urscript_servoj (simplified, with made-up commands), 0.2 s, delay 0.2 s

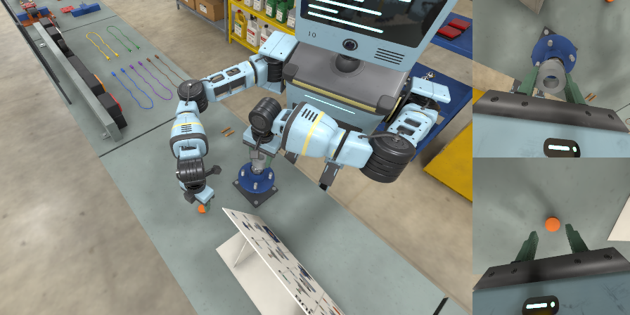R joints 105 38 -86 81 84 -87 -132, 580 -248 52, 1 1 -100, 9 100 1, 55. L joints 128 -6 -91 85 -74 89 -90, 394 -118 193, -1 1 -100, -2 -100 -1, 49. Torso joints 438. Base. Camera 870 84 882, -51 -32 -80, -53 85 0
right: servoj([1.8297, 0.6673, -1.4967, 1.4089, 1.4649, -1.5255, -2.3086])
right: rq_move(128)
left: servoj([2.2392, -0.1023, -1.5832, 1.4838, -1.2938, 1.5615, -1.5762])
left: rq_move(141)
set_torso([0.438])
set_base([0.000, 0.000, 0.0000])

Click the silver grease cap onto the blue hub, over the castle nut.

right: servoj([1.8227, 0.6665, -1.4978, 1.4090, 1.4595, -1.5189, -2.3067])
left: servoj([2.2365, -0.1075, -1.5873, 1.4822, -1.2998, 1.5574, -1.5738])
left: rq_move(164)
set_base([0.000, 0.000, -0.0002])
